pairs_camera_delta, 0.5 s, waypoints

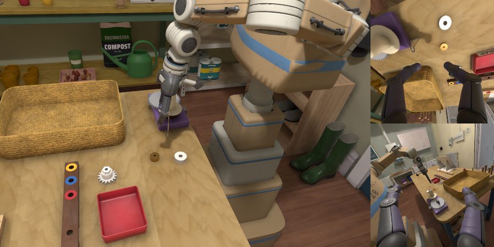R -56 -498 1058, -15 67 -73, -95 10 29, 126, tips 0 -74 146, 0 74 147. L -70 -31 799, -28 73 63, 4 66 -75, 48, tips 0 33 146, 0 -32 147. Base. Camera 637, 8 -77 -63

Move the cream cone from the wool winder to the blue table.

R: position x=+0 y=-1 z=+0 rotation rx=+0.1 ry=+0.0 rz=+0.1 | L: position x=+48 y=-98 z=+89 rotation rx=-1.4 ry=+6.9 rz=+19.8 grip=+1 thumb thumb_x=+0 thumb_y=+0 thumb_z=+1 index index_x=+0 index_y=+0 index_z=+0 | base forward=+0 left=+0 turn_left=+0.0
